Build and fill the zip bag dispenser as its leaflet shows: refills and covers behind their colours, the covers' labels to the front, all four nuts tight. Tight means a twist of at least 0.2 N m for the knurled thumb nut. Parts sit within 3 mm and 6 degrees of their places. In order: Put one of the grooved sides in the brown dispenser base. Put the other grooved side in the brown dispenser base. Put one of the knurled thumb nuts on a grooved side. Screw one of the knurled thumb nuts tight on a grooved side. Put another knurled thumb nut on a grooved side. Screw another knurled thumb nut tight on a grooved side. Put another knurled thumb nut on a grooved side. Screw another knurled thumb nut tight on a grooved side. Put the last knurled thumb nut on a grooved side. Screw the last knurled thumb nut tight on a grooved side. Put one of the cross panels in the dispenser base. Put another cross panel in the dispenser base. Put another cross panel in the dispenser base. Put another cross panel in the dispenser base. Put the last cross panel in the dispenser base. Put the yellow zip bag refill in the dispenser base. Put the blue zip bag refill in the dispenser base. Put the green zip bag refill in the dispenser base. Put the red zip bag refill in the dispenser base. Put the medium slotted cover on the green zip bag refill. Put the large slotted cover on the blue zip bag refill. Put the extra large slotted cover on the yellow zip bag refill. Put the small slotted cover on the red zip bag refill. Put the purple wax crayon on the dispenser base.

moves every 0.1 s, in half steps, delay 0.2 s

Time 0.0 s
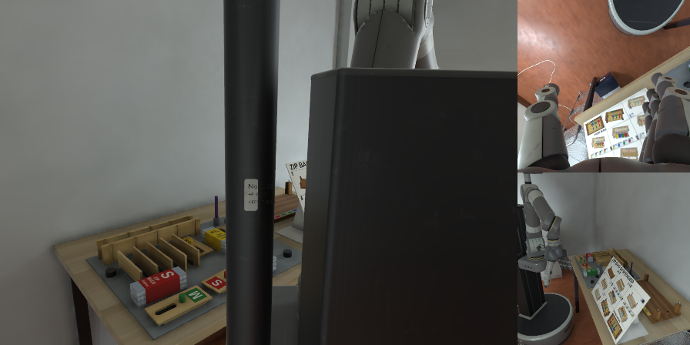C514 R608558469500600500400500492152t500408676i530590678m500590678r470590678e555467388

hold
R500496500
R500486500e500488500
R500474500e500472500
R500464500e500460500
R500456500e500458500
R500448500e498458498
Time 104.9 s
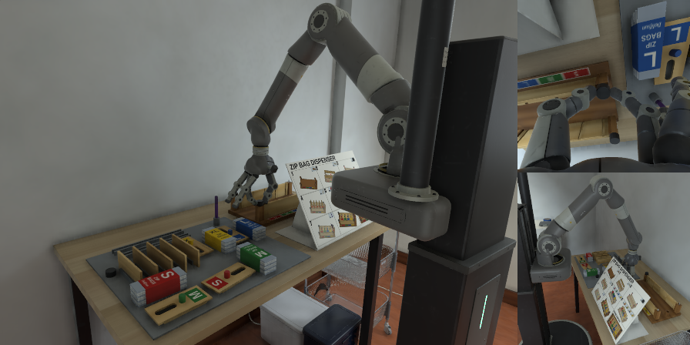C514 R504597545500600500405500468021t500475675i530613666m500520678r470613666e552451503

R501500498498604499500i500492505r500492505
R501500498498604499500i500492505r500492505
R501498498500604500500i500492504r500492505
R501498498500604500500
R503500497500604500500i500495502r500497501e466506465
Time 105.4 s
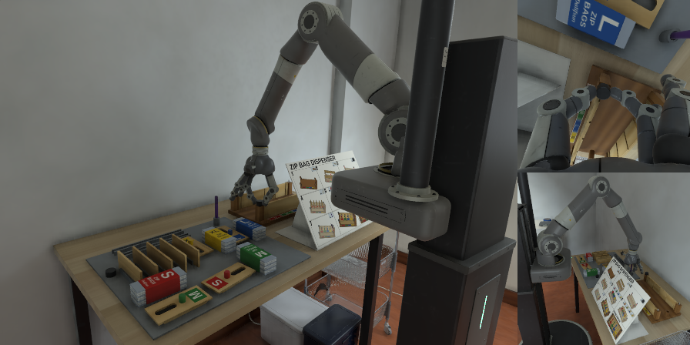C514 R504597545500600500423500563021t500476675i530600674m500520678r470601674e544451496

R503500497500604500500
R501498496500604500500
R500500497500604500500i500498501r500497501
R500500497500604500500
R501498496500604500500
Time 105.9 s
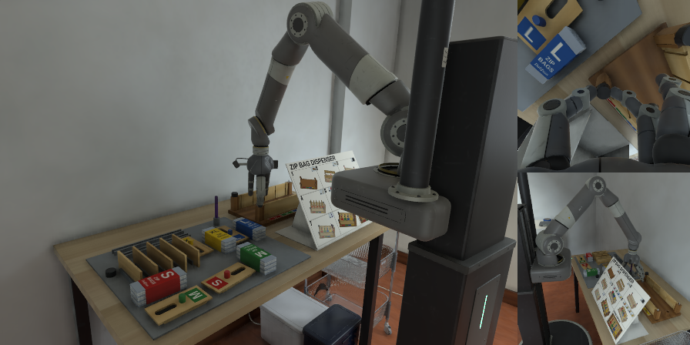C514 R504597545500600500512500599021t500476675i530595676m500521678r470597675e535453487

R501500496498604499500
R500500497498600499500
R500500497500582500500
R500500497500558500500
R500498497500530500500
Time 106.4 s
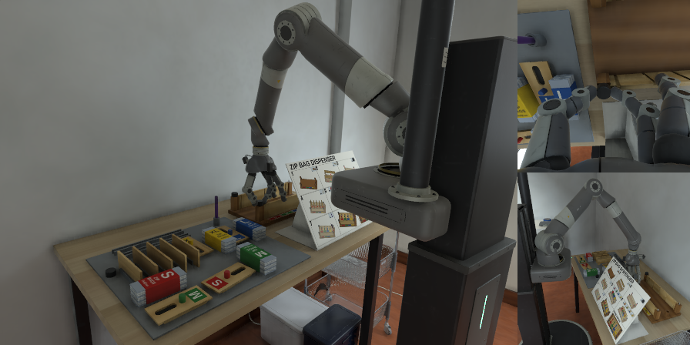C514 R505597545500600500587500549021t500476675i530594676m500521678r470595676e527457479

R500500497500508500500
hold
hold
R500498497500496500500t500505499m500490497
R500498497500492500500t500502500m500496499
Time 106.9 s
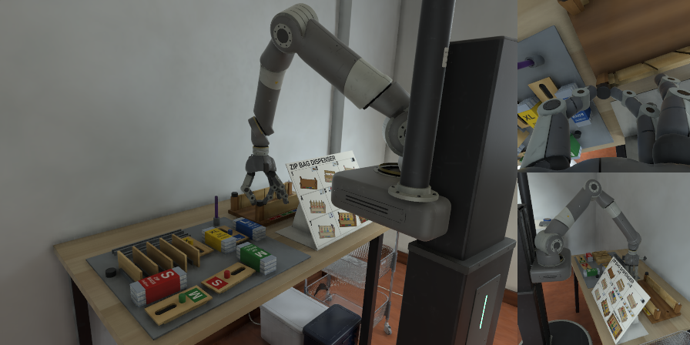C514 R505597545500600500593500537021t500476675i530594676m500521678r470595676e526458477

R500500497500480500500t500499500m500501500
R500500497498464499500t500498500m500502500
R501500498498432499500t500496500m500502500
R502500501500404500500t500496500m500503500
R502500501500394500500t500498499m500502499
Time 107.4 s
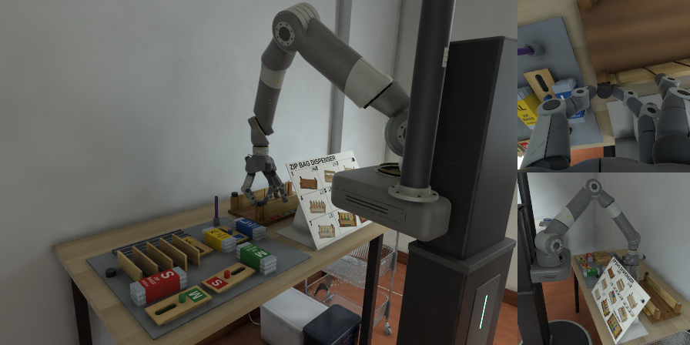C514 R504597544500600500578500563027t500474676i530594676m500524679r470595676e528456480

R500500500500392500500t500499500i500507497m500502500r500507497
R500498500499394502500t500499500i500518490m500502500r500517491
R502498501500394500500i500520489r500517490e530490529
R502500501500394500500i500518488r500516489
R500500497498392499500t500499500i500513490r500514489
